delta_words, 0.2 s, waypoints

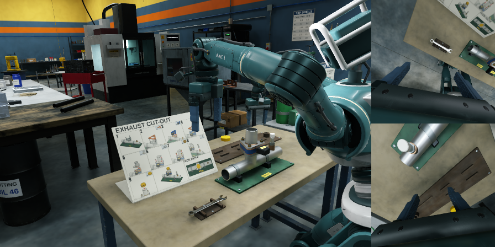R 344 382 1283, -1 100 8, -99 0 -13, 71. L 55 218 751, 0 100 0, 60 0 80, 110. Base. Camera 554, -1 28 96, 100 4 0

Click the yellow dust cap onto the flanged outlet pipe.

R left 24 down 9 away 50 tipaway 3 ccw 6 open 3 L right 0 B500500500
